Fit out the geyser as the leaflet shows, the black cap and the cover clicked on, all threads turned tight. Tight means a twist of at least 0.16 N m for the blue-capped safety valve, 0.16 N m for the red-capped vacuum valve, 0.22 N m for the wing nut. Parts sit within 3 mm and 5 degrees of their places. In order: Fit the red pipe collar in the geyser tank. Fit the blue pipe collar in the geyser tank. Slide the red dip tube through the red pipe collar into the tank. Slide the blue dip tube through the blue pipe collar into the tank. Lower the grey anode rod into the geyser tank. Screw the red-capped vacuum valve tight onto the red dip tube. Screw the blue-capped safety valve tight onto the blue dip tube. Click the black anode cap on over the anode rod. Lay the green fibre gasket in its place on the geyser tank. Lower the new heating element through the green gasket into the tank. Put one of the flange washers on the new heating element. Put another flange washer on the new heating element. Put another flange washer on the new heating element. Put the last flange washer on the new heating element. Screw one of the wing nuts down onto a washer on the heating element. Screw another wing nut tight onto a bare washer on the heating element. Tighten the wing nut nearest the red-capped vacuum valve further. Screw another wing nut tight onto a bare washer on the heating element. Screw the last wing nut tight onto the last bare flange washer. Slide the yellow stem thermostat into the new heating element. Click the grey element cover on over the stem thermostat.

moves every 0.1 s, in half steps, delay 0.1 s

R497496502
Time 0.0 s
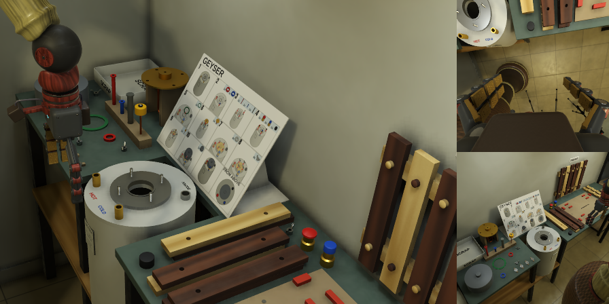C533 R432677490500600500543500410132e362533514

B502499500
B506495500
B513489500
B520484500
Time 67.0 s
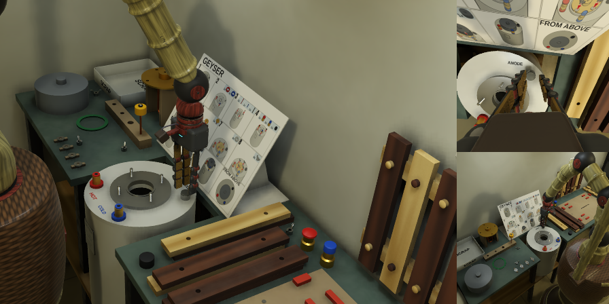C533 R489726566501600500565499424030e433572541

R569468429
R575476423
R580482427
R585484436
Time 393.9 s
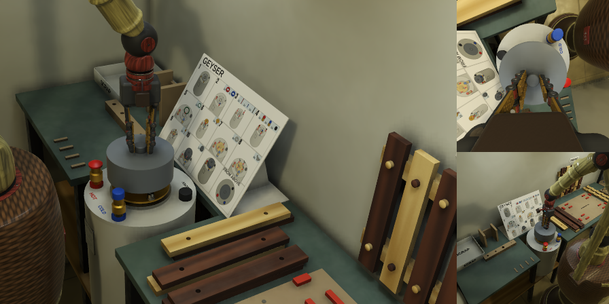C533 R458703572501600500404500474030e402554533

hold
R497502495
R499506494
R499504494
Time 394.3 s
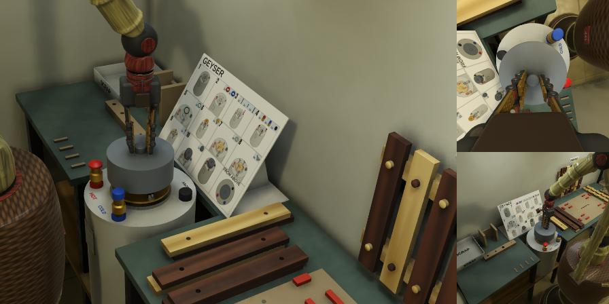C533 R457705572500600500404500474030e403554534

R501500497
R499504498
R499510498
R498516497
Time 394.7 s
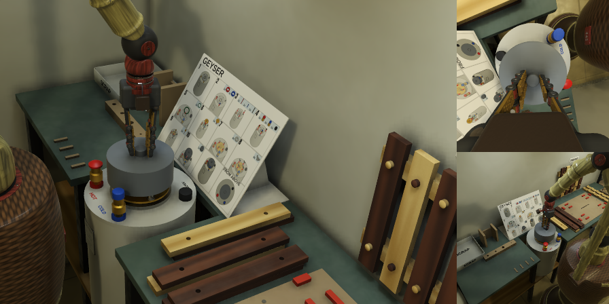C533 R457706572500600500404500474030e404555534

R498520497
R498530497
R499536498
R499530498
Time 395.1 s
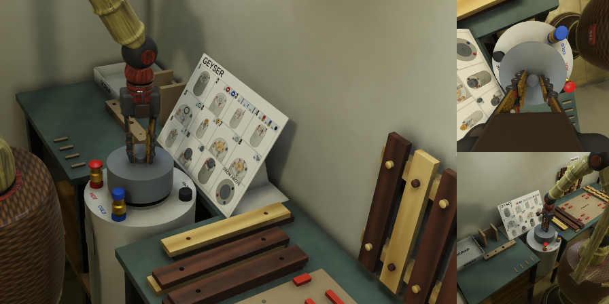C533 R457712572500600499404500474030e407557536

R501518497
hold
R498500497
hold
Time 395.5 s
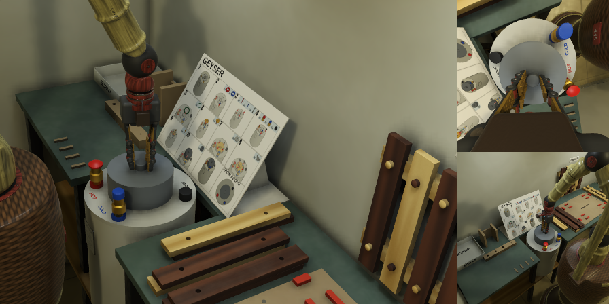C533 R457716572501600500404501474030e410560539

R499496498
R499498498
R499502498
R498510497
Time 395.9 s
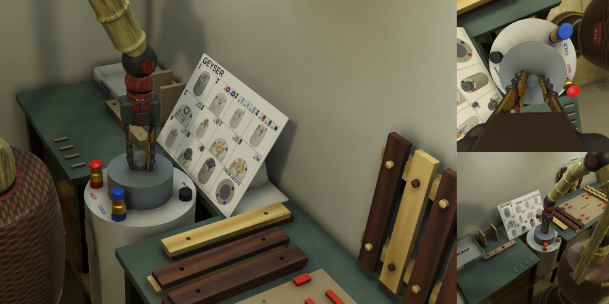C533 R458716572501600500404500473030e410560539

R498516497
R499522498
R498528497
R498530497
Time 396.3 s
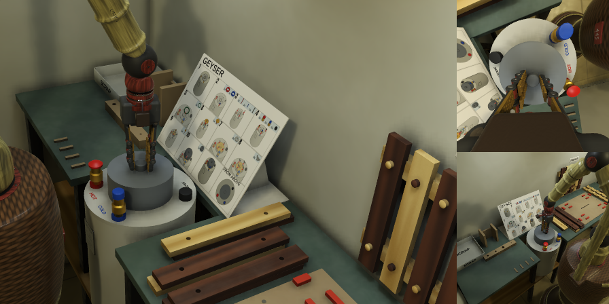C533 R458717572501600500404501474030e411560539

R497530499
hold
hold
R499518498
R498508497
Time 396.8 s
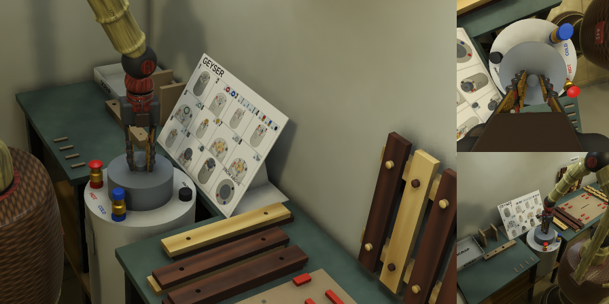C533 R458717572501600500404501474030e411560540

R498500497
R498494497
R498492497
hold
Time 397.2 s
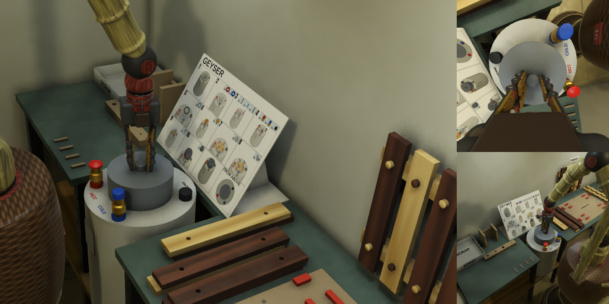C533 R458717572501600500404501474030e410560539

hold
R499496498500500500510
R499496498500500500509
hold
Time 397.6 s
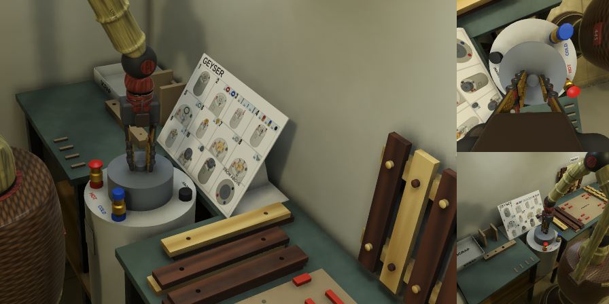C533 R458717572501600500404501474030e410560539

hold
hold
hold
R500498496
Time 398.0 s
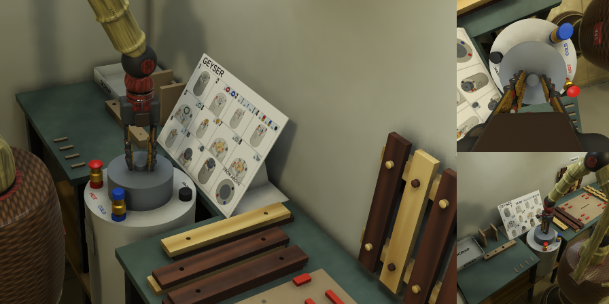C533 R458716572501600500404501474039e410560539

hold
hold
hold
R499480498
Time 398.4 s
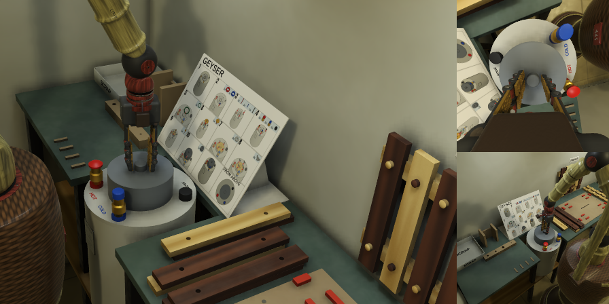C533 R458717572501600500404501474039e410560539

R499460498500500500540
R499434498500500500540
R498420497501500502540
R499410498501500502540
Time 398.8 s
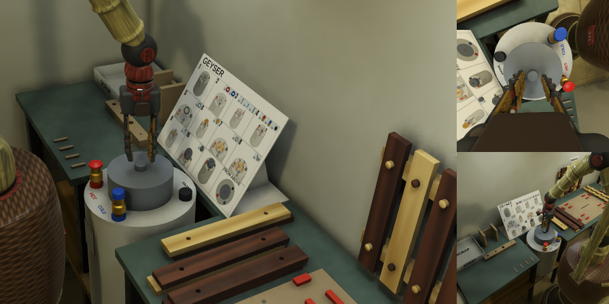C533 R458705572501600500404501473039e403554533

R501412497500500500540
R501428497498500501540
R499450498498500501538
R500474500
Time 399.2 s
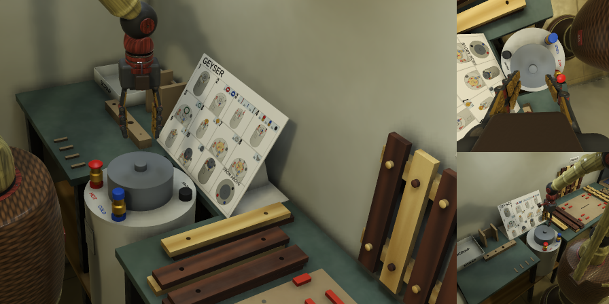C533 R457691571501600500404501473065e395550528

hold
hold
R500498496
hold
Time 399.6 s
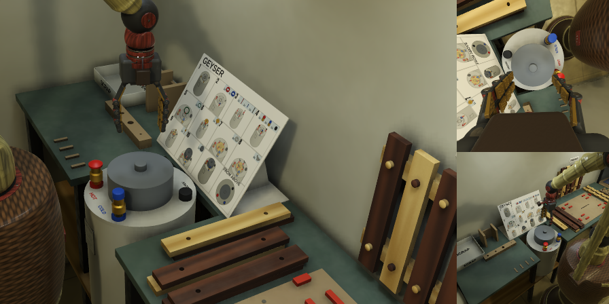C533 R458689572500600499404500473090e394549527

hold
hold
hold
hold
